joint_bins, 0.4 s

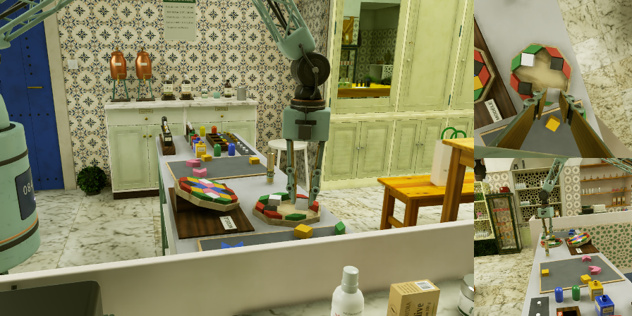R joints 10 54 93 -1 33 -71, 862 -145 824, 0 0 -100, 88 -47 0, 34. Torso joints 165. Camera 449 -1046 1204, 23 93 -27, 97 -24 1

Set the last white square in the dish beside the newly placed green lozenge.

128 130 127 128 127 128 0 128
